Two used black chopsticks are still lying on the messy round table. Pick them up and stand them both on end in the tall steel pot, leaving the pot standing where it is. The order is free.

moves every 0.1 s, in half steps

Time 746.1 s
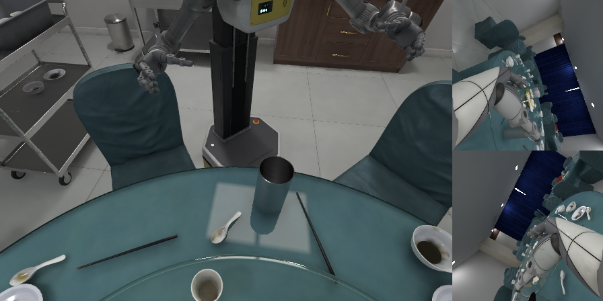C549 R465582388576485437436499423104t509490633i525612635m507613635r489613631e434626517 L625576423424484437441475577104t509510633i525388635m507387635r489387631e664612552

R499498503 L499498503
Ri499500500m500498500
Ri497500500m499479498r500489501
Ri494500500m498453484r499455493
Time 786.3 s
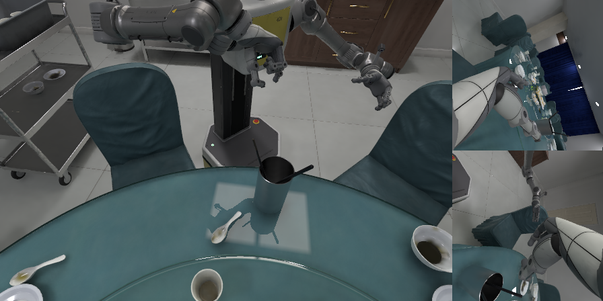C549 R529588381529582451578509562020t516526622i517576623m506547580r489543571e422566421 L625622423424484437441474577104t509510633i525388635m507387635r489387631e664658552

done
